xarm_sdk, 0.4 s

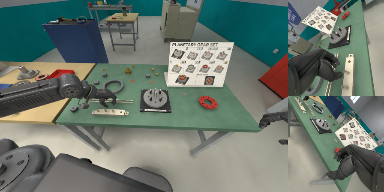R 353 -340 191, 0 0 -100, 82 58 0, 40, tips 13 13 105, 18 66 105, 3 65 105, -10 66 102, -23 68 92. L 381 281 86, 1 0 -100, -80 60 -1, 20, tips 12 -23 104, 20 -55 106, 5 -56 105, -9 -34 55, -18 -33 50. Base. Head 16 47. Camera 128 21 493, 65 18 -74, 27 -96 0
right.set_servo_cartesian([353.4, -340.3, 190.6, 180.0, 0.3, 125.3])
right.set_gripper_position(420)
right.move_thumb(12.6, 13.1, 104.6)
right.move_index(17.6, 65.6, 105.1)
right.move_middle(3.4, 65.3, 105.3)
right.move_ring(-10.5, 66.4, 102.3)
right.move_little(-22.9, 67.9, 91.8)
left.set_servo_cartesian([380.6, 280.5, 86.1, -179.6, 0.0, -126.6])
left.set_gripper_position(207)
left.move_thumb(12.1, -23.4, 104.2)
left.move_index(19.5, -55.3, 105.5)
left.move_middle(4.9, -55.8, 104.8)
left.move_ring(-8.5, -33.7, 55.2)
left.move_little(-17.6, -32.5, 49.8)
base.move(0.0, 0.0, 0.0)
head.move(15.7, 47.4)

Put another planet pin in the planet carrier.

right.set_servo_cartesian([353.1, -340.3, 190.6, 179.9, 0.4, 125.3])
right.set_gripper_position(422)
right.move_thumb(12.7, 13.0, 104.6)
right.move_index(17.6, 66.1, 105.6)
right.move_middle(3.4, 65.5, 105.4)
right.move_ring(-10.5, 66.3, 102.3)
right.move_little(-22.6, 67.4, 92.0)
left.set_servo_cartesian([380.2, 280.2, 77.6, -179.7, 0.0, -126.6])
left.set_gripper_position(201)
left.move_thumb(12.2, -23.3, 104.2)
left.move_index(19.5, -55.1, 104.7)
left.move_ring(-8.6, -33.8, 55.2)
left.move_little(-17.3, -32.4, 49.7)
